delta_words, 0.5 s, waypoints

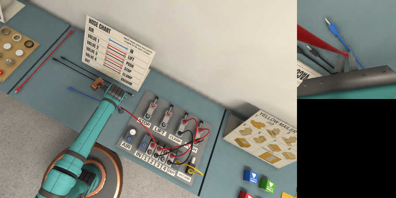R -83 931 273, -18 98 11, -65 -3 -76, 14. Base. Camera 961, 16 94 31, 99 -17 0

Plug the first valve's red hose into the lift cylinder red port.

R right 21 up 60 near 8 tipright 1 close 14 B500500500
